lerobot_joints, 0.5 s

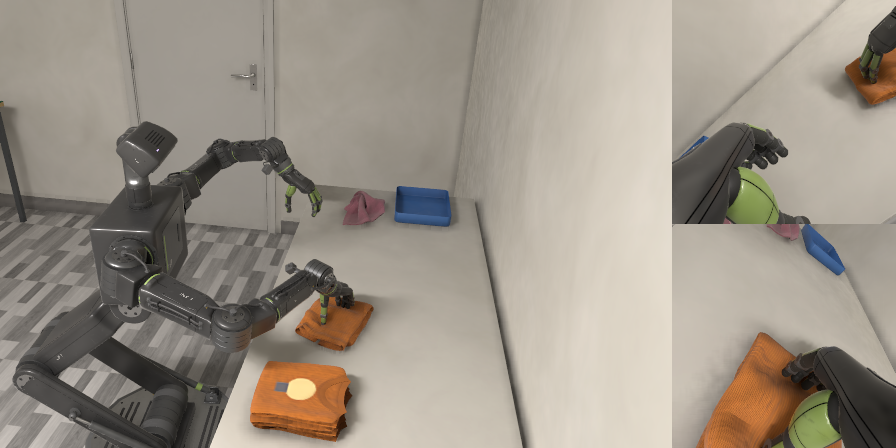R joints 79 26 -81 82 84 -55 -9, 555 -13 804, 2 0 -100, 47 88 1, 83, tips 14 -1 126, 21 97 126, 4 98 125, -13 95 122, -27 95 107. L joints 104 76 -79 120 84 -77 34, 438 299 974, 1 -1 -100, -98 20 -1, 69, tips 15 -5 125, 21 -89 126, 4 -89 126, -12 -90 122, -28 -91 108. Torso joints 285. Base. Camera 564 -1379 1827, -1 88 -47, 100 3 4
{"right_j1.pos": 78.8, "right_j2.pos": 26.2, "right_j3.pos": -80.9, "right_j4.pos": 81.9, "right_j5.pos": 83.9, "right_j6.pos": -55.1, "right_j7.pos": -8.6, "right_grip.pos": 87, "right_thumb_x.pos": 14.3, "right_thumb_y.pos": -1.2, "right_thumb_z.pos": 125.9, "right_index_x.pos": 21.0, "right_index_y.pos": 96.9, "right_index_z.pos": 126.0, "right_middle_x.pos": 4.4, "right_middle_y.pos": 97.7, "right_middle_z.pos": 125.3, "right_ring_x.pos": -12.9, "right_ring_y.pos": 94.7, "right_ring_z.pos": 121.7, "right_little_x.pos": -27.5, "right_little_y.pos": 95.1, "right_little_z.pos": 107.0, "left_j1.pos": 103.6, "left_j2.pos": 75.8, "left_j3.pos": -79.3, "left_j4.pos": 119.6, "left_j5.pos": 84.5, "left_j6.pos": -77.4, "left_j7.pos": 34.1, "left_grip.pos": 72, "left_thumb_x.pos": 14.9, "left_thumb_y.pos": -4.8, "left_thumb_z.pos": 124.7, "left_index_x.pos": 21.3, "left_index_y.pos": -89.3, "left_index_z.pos": 125.9, "left_middle_x.pos": 3.6, "left_middle_y.pos": -89.2, "left_middle_z.pos": 125.6, "left_ring_x.pos": -12.4, "left_ring_y.pos": -89.7, "left_ring_z.pos": 122.0, "left_little_x.pos": -27.8, "left_little_y.pos": -91.4, "left_little_z.pos": 108.2, "t1.pos": 285.1, "forward.pos": 0.0, "left.pos": 0.0, "turn_left.pos": 0.0}

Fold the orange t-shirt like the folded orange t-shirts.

{"right_j1.pos": 79.1, "right_j2.pos": 27.9, "right_j3.pos": -82.3, "right_j4.pos": 87.1, "right_j5.pos": 77.8, "right_j6.pos": -54.7, "right_j7.pos": 2.7, "right_grip.pos": 77, "right_thumb_x.pos": 15.2, "right_thumb_y.pos": 3.2, "right_thumb_z.pos": 126.1, "right_index_x.pos": 20.9, "right_index_y.pos": 92.0, "right_index_z.pos": 125.7, "right_middle_x.pos": 4.4, "right_middle_y.pos": 94.3, "right_middle_z.pos": 125.3, "right_ring_x.pos": -12.9, "right_ring_y.pos": 91.0, "right_ring_z.pos": 121.8, "right_little_x.pos": -27.5, "right_little_y.pos": 92.7, "right_little_z.pos": 108.1, "left_j1.pos": 103.6, "left_j2.pos": 75.8, "left_j3.pos": -79.3, "left_j4.pos": 119.6, "left_j5.pos": 84.5, "left_j6.pos": -77.4, "left_j7.pos": 34.1, "left_grip.pos": 73, "left_thumb_x.pos": 15.0, "left_thumb_y.pos": -4.7, "left_thumb_z.pos": 124.7, "left_index_x.pos": 21.3, "left_index_y.pos": -89.5, "left_index_z.pos": 125.9, "left_middle_x.pos": 3.6, "left_middle_y.pos": -89.4, "left_middle_z.pos": 125.7, "left_ring_x.pos": -12.4, "left_ring_y.pos": -89.9, "left_ring_z.pos": 122.0, "left_little_x.pos": -27.7, "left_little_y.pos": -91.6, "left_little_z.pos": 108.1, "t1.pos": 285.0, "forward.pos": 0.1, "left.pos": 0.1, "turn_left.pos": 0.0}
